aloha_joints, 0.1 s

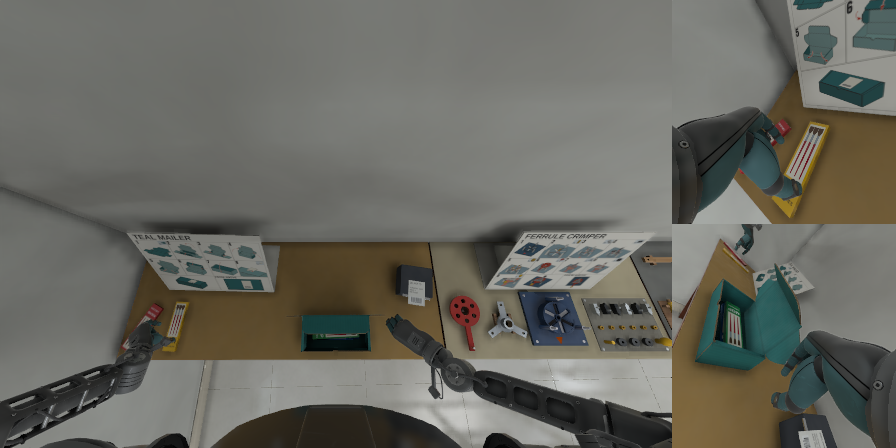R joints -18 70 -65 119 -80 -25 91, 173 -198 878, 32 7 -94, 51 83 24, 16, tips 15 25 124, 15 69 126, 6 43 74, -10 40 66. L joints -52 82 -28 98 -26 -42 155, 150 598 831, 0 -1 -100, -62 -78 1, 43, tips 15 -7 124, 16 -86 126, 7 -44 74, -10 -40 66. Torso joints 557. Base. Head 0 69. Camera 216 0 1695, 36 0 -93, 0 -100 0
[-0.913, 1.425, -0.480, 1.707, -0.447, -0.724, 2.712, 0.45, 0.015, -0.007, 0.124, 0.016, -0.086, 0.126, 0.007, -0.044, 0.074, -0.010, -0.040, 0.066, -0.321, 1.220, -1.130, 2.084, -1.401, -0.435, 1.594, 0.17, 0.015, 0.025, 0.124, 0.015, 0.069, 0.126, 0.006, 0.043, 0.074, -0.010, 0.040, 0.066, 0.557, 0.000, 0.000, 0.000, -0.001, 1.199]

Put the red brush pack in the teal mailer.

[-0.878, 1.413, -0.459, 1.557, -0.379, -0.594, 2.726, 0.45, 0.015, -0.007, 0.124, 0.016, -0.087, 0.126, 0.007, -0.044, 0.074, -0.010, -0.040, 0.066, -0.321, 1.221, -1.130, 2.084, -1.401, -0.436, 1.594, 0.17, 0.015, 0.025, 0.124, 0.015, 0.069, 0.126, 0.006, 0.043, 0.074, -0.010, 0.040, 0.066, 0.557, 0.000, 0.000, 0.000, -0.001, 1.199]
